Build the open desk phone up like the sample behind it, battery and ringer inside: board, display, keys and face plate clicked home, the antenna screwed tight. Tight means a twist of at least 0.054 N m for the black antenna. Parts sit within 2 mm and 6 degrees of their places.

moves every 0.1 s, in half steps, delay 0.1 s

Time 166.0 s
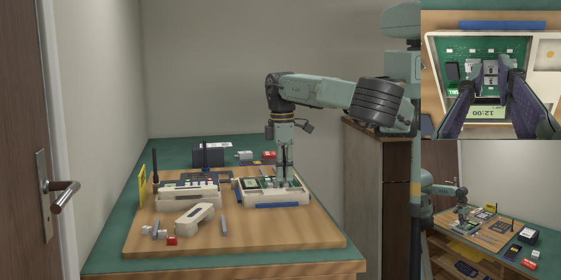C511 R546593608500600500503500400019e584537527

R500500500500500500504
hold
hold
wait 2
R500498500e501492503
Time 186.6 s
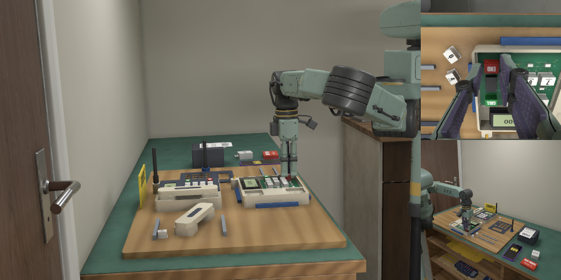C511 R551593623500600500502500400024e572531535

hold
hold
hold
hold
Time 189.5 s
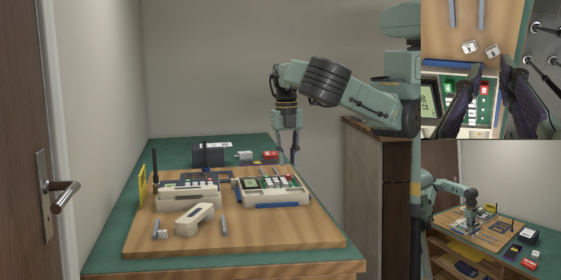C511 R553589636500600500598500519024e561526547

R501514507500452500500
R501510503502474501500
hold
hold
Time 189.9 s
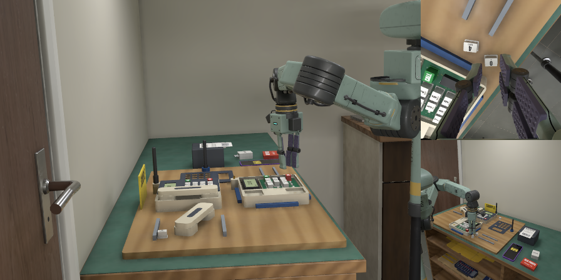C511 R553592639500600500584500554024e559526549

hold
R500510500498500499500
R500522500
R500530500
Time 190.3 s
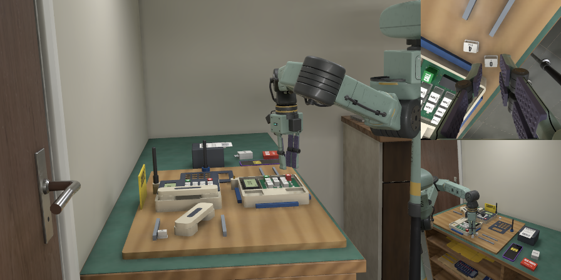C511 R553593639500600500584500555024e559526549

R501530498
R501522498
R500512500
hold
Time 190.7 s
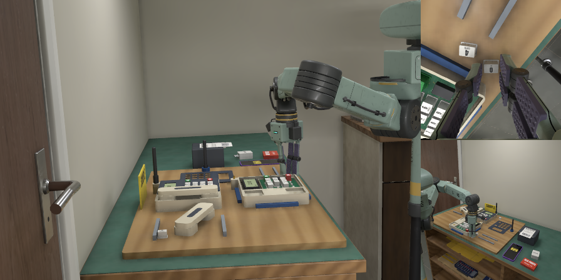C511 R553599638500600499584500555024e558528549

R500500500502498501493
R500500500
R500500500500500500500
hold
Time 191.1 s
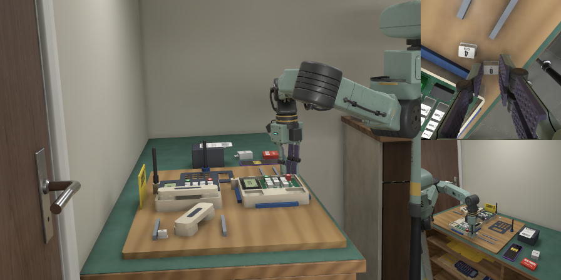C511 R553599639500600500583500555020e558528549

R500500500500500500496
R500500500500500500496
hold
hold
R500492500
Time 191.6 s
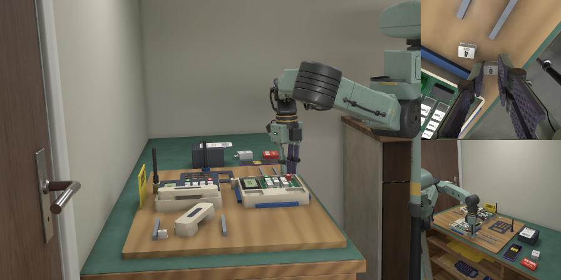C511 R553599639500600500583500555020e558528549

R500482500
R500464496500504500500
R500452487500516500500
R499454475500544500500
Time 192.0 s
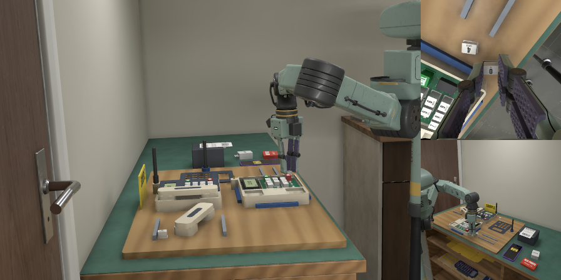C511 R553594638500600500585500553020e559527548

R498466468500572500500
R498480463498586499500
R498490459498590499500
R498496459500590500500
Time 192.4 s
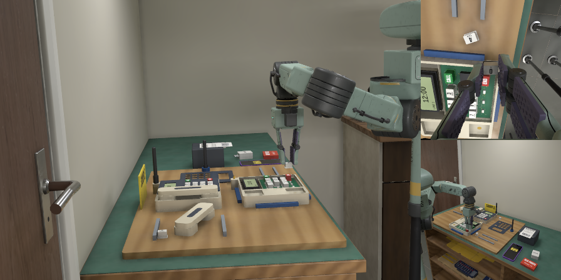C511 R552587631500600500600500502020e563532542

R499498460499590502500e523538471
R499500462497588501500e526522473
R499502462498590499500e535506473
R498502459500590500500e543504472
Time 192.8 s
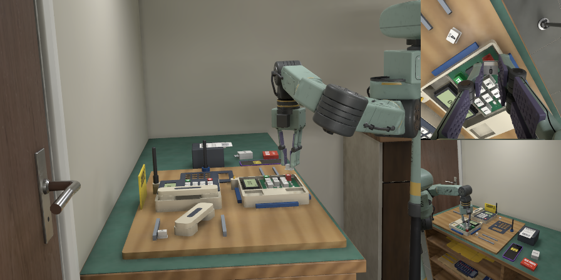C511 R552587622500600500580500441020e568541535

R498500459500590500500e548494470
R498502457500588500500e548496474
R498506457497582501500e546500473
R499510464499562502500e536512480
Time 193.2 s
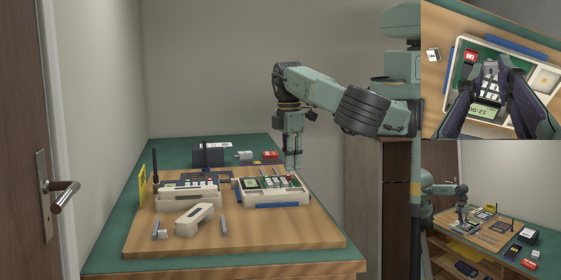C511 R551587613500600501527500404020e578541529

R499512475500538500500e522520486
R498508486498520499500e509516491
hold
hold
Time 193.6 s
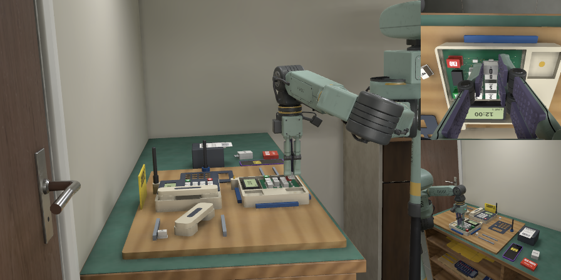C511 R551589608500600500502500400020e583544525

R502508501
R502518501
R500518500
R500514500
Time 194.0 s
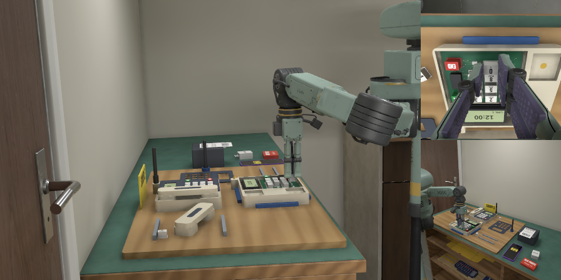C511 R551592608500600499503499400020e583546526

R500510500502500501500
R500506500
R500504500
hold
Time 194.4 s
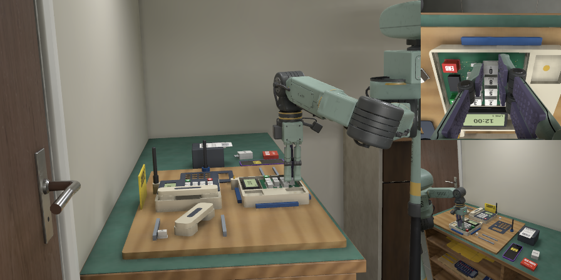C511 R551593608500600500503500400020e583547525

hold
hold
hold
R500500500500500500510
R500500500500500500504
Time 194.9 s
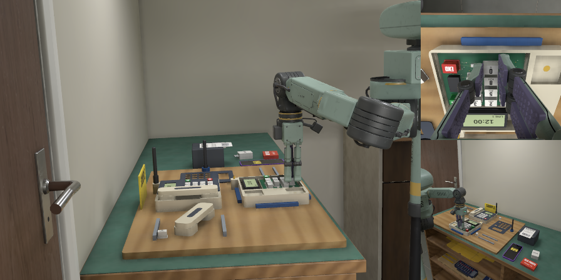C511 R551593608500600500503500400020e583547525

hold
R500500500
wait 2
R500498500
R500494500500500500476
hold
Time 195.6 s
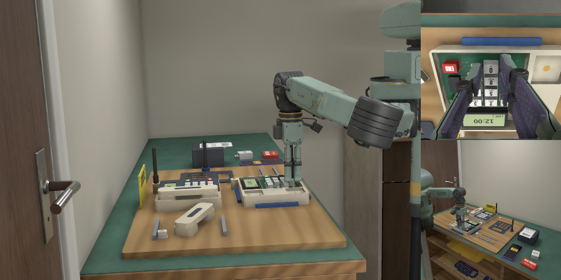C511 R551593608500600500503500400024e583547525

hold
hold
hold
hold
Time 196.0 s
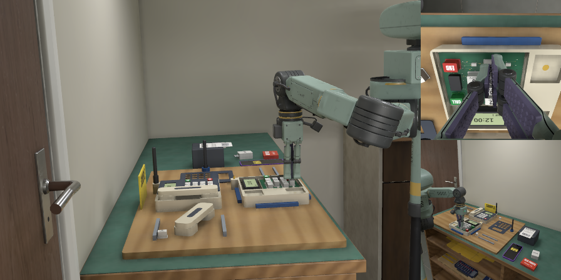C511 R551593608500600500503500400000e583546525

hold
R500504500
R500508500
R500510500
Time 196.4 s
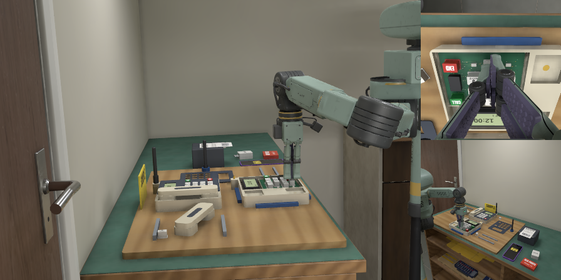C511 R551593609500600500503500400000e583547525

R500508500
R500508500
R500512500
hold
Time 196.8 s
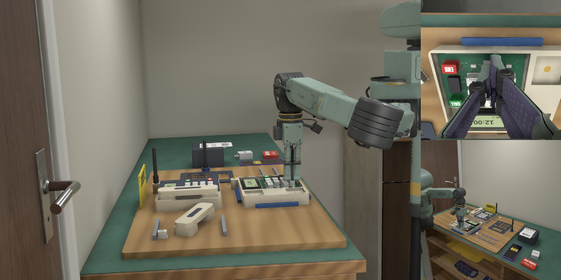C511 R551594608500600500503500400000e583547525

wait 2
R500500500
R499492502501496498500
R497482510500478500500
R494476522500458500528
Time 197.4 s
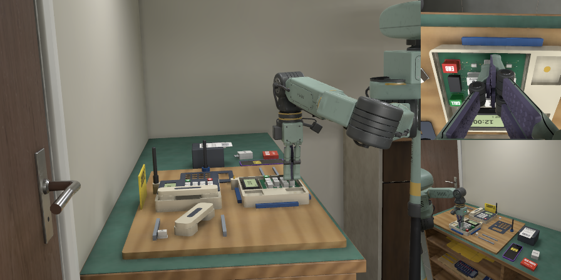C511 R551593609500600500505500400000e583547525

R490480535500436500500
R486486547500418500500
R486492549500412500500
R486496549500410500500
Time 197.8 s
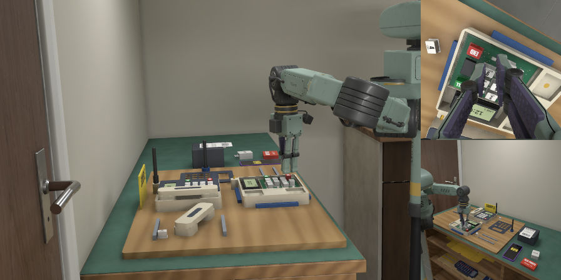C511 R549589617500600500553500415018e577537530

R486498547502410501500
R486498547502408501500e465472536
R486500547502408501500e456496536
R487504549500408500500e449506537
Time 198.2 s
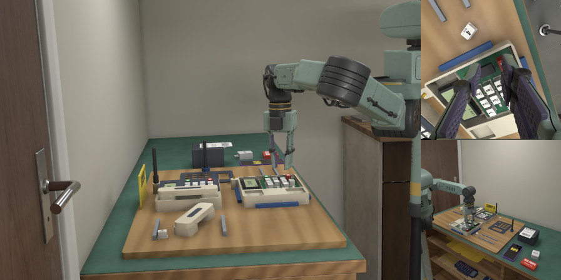C511 R546589628500600500597500474028e567526541

R487506549500412500500e452504539
R487508549502418501500e455508538
R489514537502434501500e469502532
R493516523500456500500e482498520
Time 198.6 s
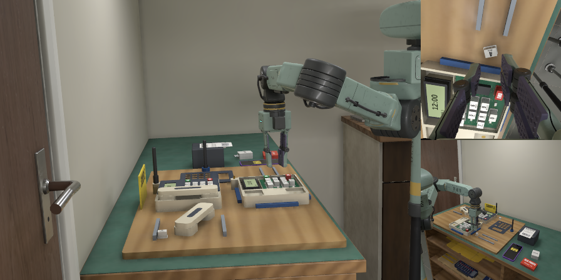C511 R544590637500600500596500527028e559527548

R497510512500478500500e493496510
hold
hold
R501500498502500501500
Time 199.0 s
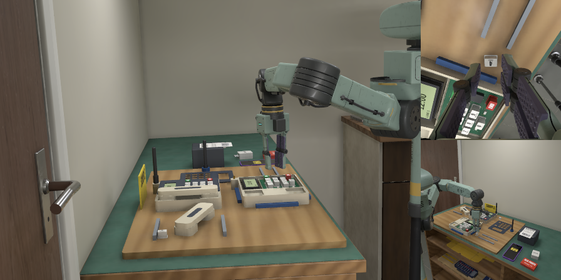C511 R543592640500600500591500541028e557526551

hold
R500500500
R500502500
R500510500
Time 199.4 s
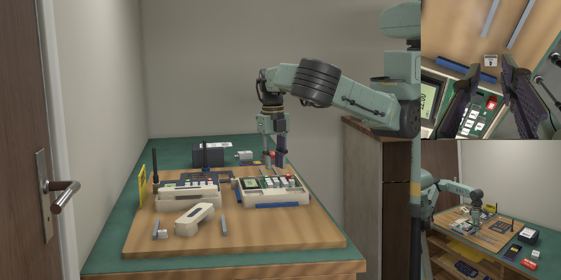C511 R543592639500600500591500541028e558527550

R500522500
R500530500
R500530500
R500520500
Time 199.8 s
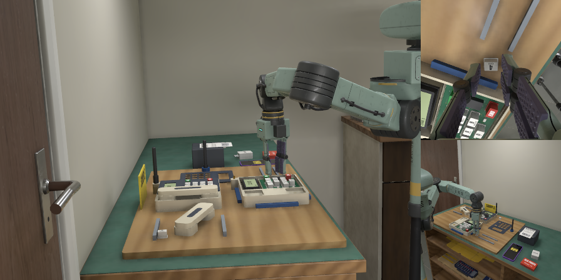C511 R543597639500600500591500541028e557528550

R500512500
hold
R500502500500500500489
hold
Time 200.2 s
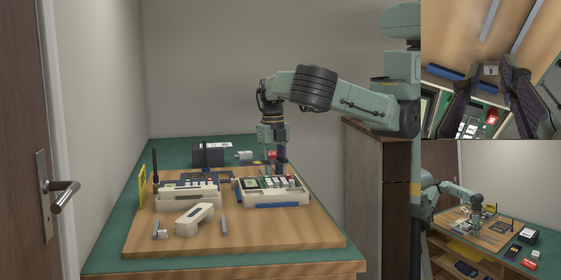C511 R543599639500600500591500541028e556529550

hold
hold
R500500500500500500496
hold
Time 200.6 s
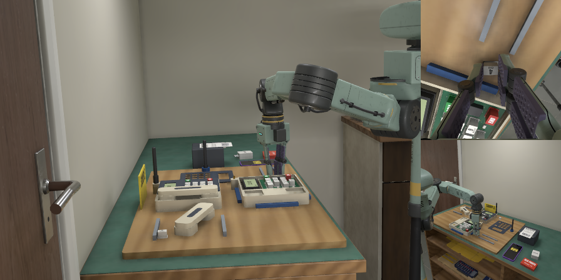C511 R543599639500600500591500541020e556530550

hold
R500492500
R501482498
R500462491500506500500
R499446484500520500500
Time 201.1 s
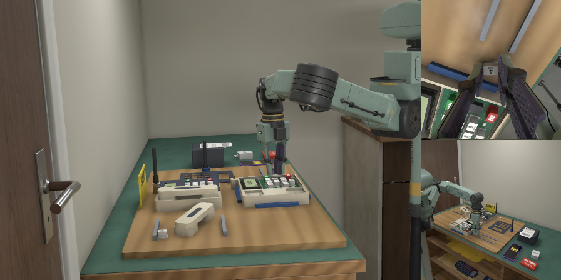C511 R543597639500600500591500541020e557528550

R499448466498550499500
R498464448498580499500
R497482441500594500500
R496494438500598500500
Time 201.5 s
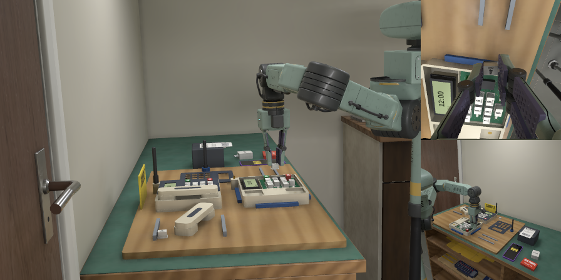C511 R543588633500600500600500508020e562530544

R497500441498598499500
R496502443497598501500e538528463
R497502441499598502500e551508463
R498500439500598500500e558500463
